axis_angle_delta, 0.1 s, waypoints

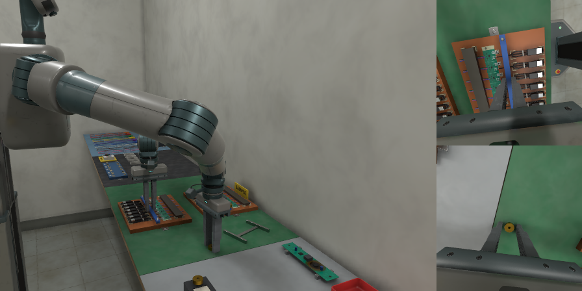R 523 -295 18, 0 0 -100, -17 99 0, 38. L 396 30 37, 0 0 -100, -100 -3 0, 13. Base. Camera 153 -1203 565, 38 90 -22, 92 -39 1

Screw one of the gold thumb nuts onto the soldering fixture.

right position: 0.0 0.0 -0.1; gripper: 0.0
left position: 0.0 0.1 -0.1; rotation: -0.11 -0.09 -0.99 0.3; gripper: 1.9
base: 0.1 0.0 0.0
